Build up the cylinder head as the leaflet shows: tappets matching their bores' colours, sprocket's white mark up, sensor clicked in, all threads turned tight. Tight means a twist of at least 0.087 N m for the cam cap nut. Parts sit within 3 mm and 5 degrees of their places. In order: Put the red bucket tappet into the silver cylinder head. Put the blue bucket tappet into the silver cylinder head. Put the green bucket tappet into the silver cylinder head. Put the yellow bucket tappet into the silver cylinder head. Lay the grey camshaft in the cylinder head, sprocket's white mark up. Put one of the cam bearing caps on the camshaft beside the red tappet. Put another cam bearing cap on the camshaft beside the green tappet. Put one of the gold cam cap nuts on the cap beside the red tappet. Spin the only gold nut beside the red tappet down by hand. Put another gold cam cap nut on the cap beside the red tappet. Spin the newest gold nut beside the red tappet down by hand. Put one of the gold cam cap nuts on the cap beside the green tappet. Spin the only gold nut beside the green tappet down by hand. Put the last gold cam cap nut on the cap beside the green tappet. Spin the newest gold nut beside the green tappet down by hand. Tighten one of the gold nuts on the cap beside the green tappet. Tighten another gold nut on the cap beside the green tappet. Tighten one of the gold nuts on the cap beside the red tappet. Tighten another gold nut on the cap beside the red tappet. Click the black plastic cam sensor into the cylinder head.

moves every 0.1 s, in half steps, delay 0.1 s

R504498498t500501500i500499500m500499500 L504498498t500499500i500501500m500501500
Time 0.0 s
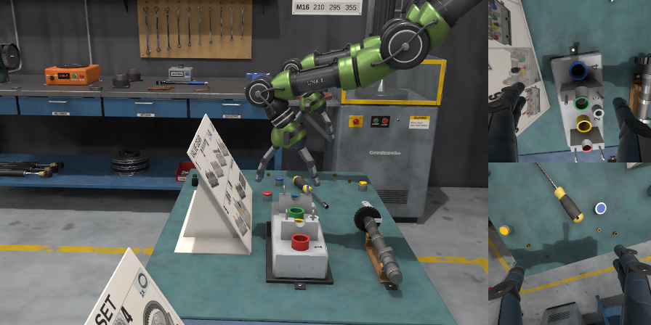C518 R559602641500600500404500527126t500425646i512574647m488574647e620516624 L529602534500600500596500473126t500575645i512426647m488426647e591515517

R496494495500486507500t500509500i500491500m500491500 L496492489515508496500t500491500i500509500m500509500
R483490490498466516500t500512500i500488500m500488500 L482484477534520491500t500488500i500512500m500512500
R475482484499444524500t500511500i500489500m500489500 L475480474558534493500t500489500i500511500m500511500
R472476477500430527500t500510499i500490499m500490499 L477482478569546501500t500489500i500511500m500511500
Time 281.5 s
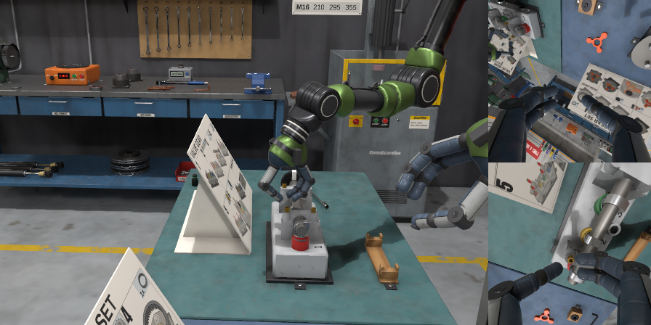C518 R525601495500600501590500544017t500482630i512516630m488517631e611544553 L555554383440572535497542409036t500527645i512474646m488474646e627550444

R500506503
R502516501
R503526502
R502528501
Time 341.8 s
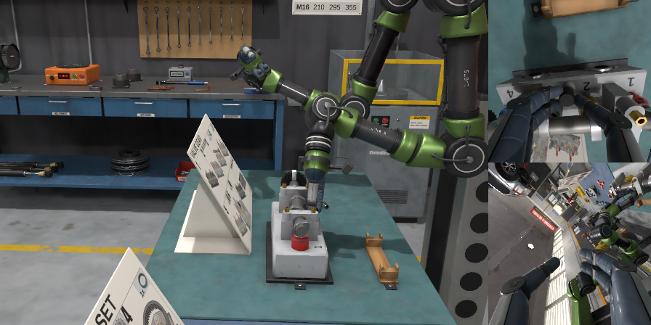C518 R510535593517496402562578508028t500477645i512522646m488522647e593576633 L543613511499600502475502403015t500515645i512481647m488484646e631578516

L503454500t500504500i500496500m500496500
L500426500498502503500t500507500i500495499m500495500
L497408500494506511500i500498499
L492402501491512518500t500505501i500499500m500497500
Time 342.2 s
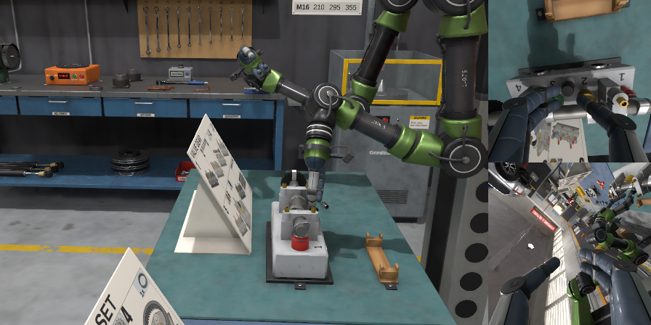C518 R510535593517496402562578508028t500477645i512522646m488522647e593576633 L543604511498600502475501403025t500520645i512477646m488479646e629578516

L486406502488516523500
L482420501488516523500
L482436501491514518500
L487460500496508512500
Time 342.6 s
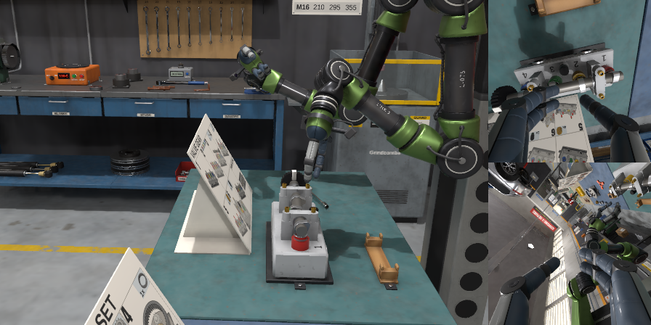C518 R510535593517496402562578508028t500477645i512522646m488522647e593576633 L540589511485599496467491406030t500524645i512477647m488477646e628578515

hold
hold
hold
hold
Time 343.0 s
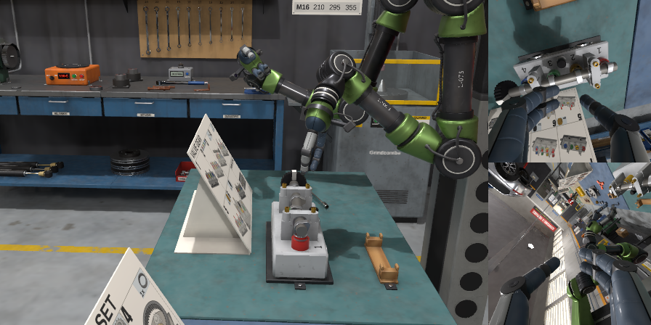C518 R510535593517496402562578508028t500477645i512522646m488522647e593576633 L538585511481598495465489407030t500524645i512477647m488477646e626578515

hold
hold
hold
hold
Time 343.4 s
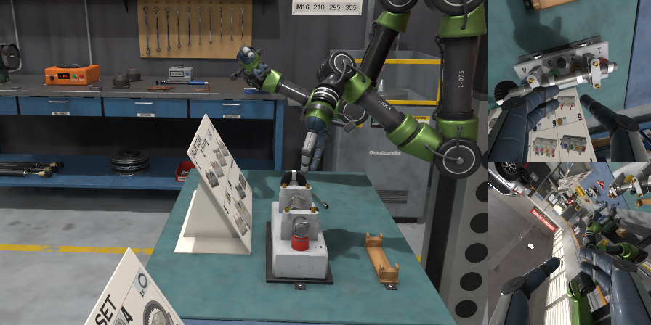C518 R510535593517496402562578508028t500477645i512522646m488522647e593576633 L538585511481598495465489407030t500524645i512477647m488477646e627578515

hold
hold
hold
hold
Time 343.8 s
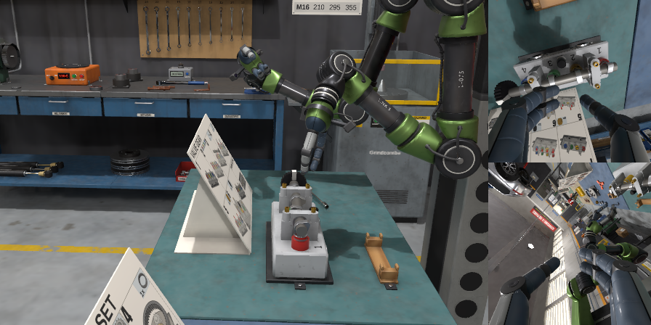C518 R510535593517496402562578508028t500477645i512522646m488522647e593576633 L538585511481598495465489407030t500524645i512477647m488477646e627578515

done
